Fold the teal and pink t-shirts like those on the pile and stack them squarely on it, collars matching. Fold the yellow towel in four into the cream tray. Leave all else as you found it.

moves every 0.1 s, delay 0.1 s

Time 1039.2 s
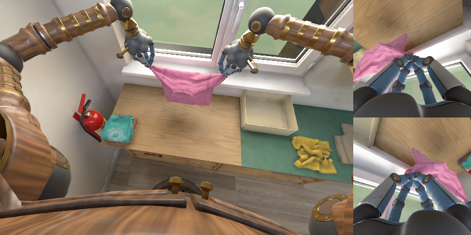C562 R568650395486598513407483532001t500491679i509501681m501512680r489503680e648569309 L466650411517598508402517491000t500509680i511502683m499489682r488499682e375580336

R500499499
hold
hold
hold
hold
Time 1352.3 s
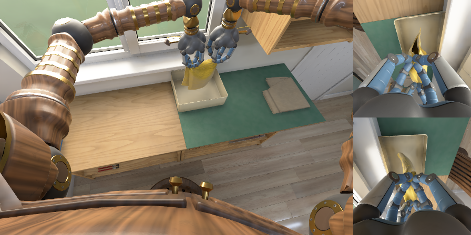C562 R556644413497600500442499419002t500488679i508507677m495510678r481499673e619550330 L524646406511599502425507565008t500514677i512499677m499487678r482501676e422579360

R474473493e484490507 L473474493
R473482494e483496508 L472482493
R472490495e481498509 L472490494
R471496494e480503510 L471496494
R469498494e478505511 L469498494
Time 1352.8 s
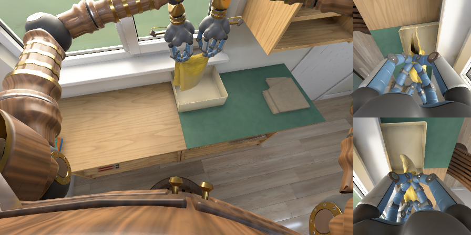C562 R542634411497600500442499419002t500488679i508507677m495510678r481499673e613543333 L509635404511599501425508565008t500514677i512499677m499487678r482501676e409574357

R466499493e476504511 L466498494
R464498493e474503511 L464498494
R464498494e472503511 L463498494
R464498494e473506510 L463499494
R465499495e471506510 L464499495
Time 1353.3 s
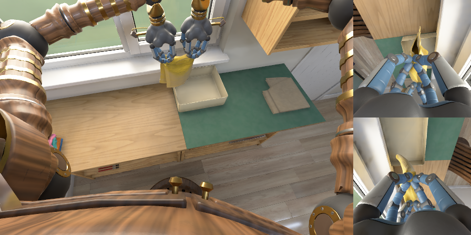C562 R522634408498600500442498419002t500488679i508507677m495510678r481499673e602543338 L490635401511599501425508565008t500514677i512499677m499487678r482501676e393575349

R466499495e471505509 L466499495
R465500495e471506508 L466501495
R465503495501500501500e470507508 L465503496500500501500
R464507496e469510507 L463506496501500501500
R463510496502500500500e467513507 L462510496
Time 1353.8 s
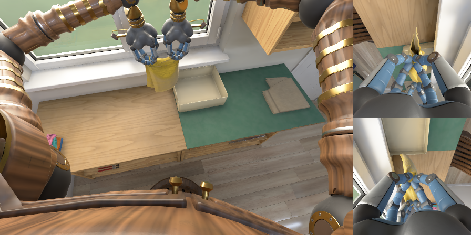C562 R500635406497600500442498419002t500488679i508507677m495510678r481499673e584545342 L467637399511599502425507565008t500514677i512499677m499487678r482501676e376576337

R464513497e468514505 L464513497501500501500
R468516498502500501500e469514505 L467515498
R474518498 L473518498501500501500
R480519498502501501500 L480519499502500501500
R487522499 L487521499
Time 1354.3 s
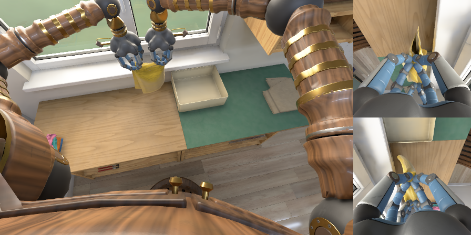C562 R484645405497600502441500419002t500488679i508507677m495510678r481499673e571552345 L451646399510599504425505566008t500514677i512499677m499487678r482501676e367582326

R492524499502500501500 L492524499502500501500
R496527499503500501500e489517502 L495527499
R497527499e490517501 L496528499502500500500
R498523499502500500500e492516500 L498524499502500500500
R500518499e493512500 L499517498
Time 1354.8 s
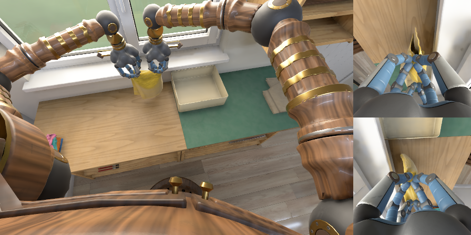C562 R480659406496600505441502419002t500488679i508507677m495510678r481499673e567559345 L447660399510599506425503566008t500514677i512499677m499487678r482501676e365589323

R501509498 L501509498
R502502498501500501500
hold
hold
hold
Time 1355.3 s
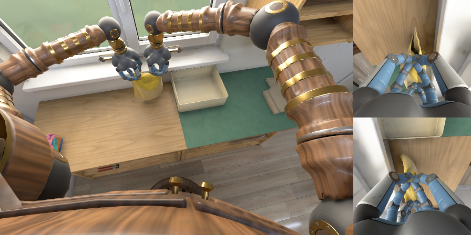C562 R480662406495600507441503419002t500488679i508507677m495510678r481499673e567561345 L447664399510599507425503566008t500514677i512499677m499487678r482501676e365591322

L500499499501500500500
R501499499
R502499499
hold
hold
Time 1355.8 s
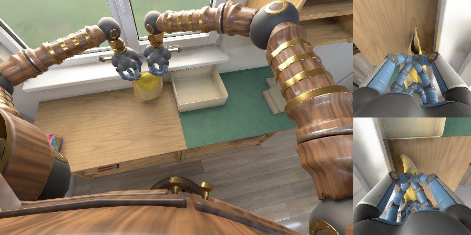C562 R480662406495600507441503419002t500488679i508507677m495510678r480499673e567561345 L447664399510599508425502566008t500514677i512499677m499487678r482501676e365591321

hold
R501505498 L501504498
R501511498 L501511498
R502514496 L501514496e503506500
R503513492 L502513492e502506499
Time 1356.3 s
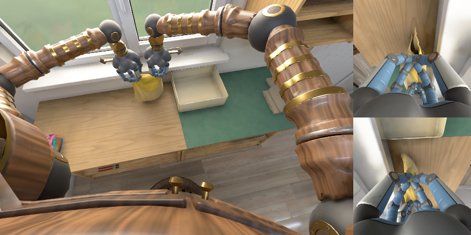C562 R480667406496600506441503419002t500488679i508507677m495510678r480499673e566564345 L447668399510599507425502566008t500514677i512499677m499487678r482501676e365593321

R505510482500500500500 L504511482e498507494
R506508474 L506508473
R506508471 L506507471
R507510472e508502500 L506510472
R506512475499500500500e504502500 L506513476499500500500
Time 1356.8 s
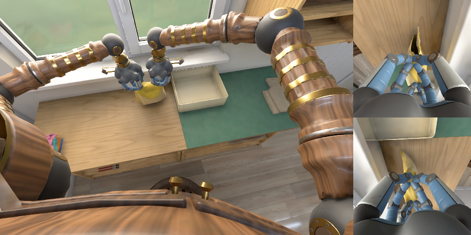C562 R482673395496600507442503419002t500488679i508507677m495510678r480499673e572564345 L449674388510599508425502566008t500514677i512499677m499487678r482501676e363597316

R505514478 L505515477
R505516479499500500500 L504516478499500500500
R506517478 L505516478498500500500
R505517477499500500500 L505517478
R505518478498500500500 L505517478
